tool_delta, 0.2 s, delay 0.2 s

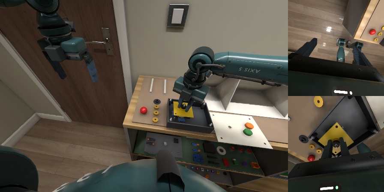R 167 359 307, 0 100 -1, 77 -1 -63, 22. L -226 219 324, 0 100 0, 99 0 -16, 110. Base. Camera 436, 0 69 72, 100 0 0

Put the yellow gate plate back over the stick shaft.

R500500521500500500497 L500500500
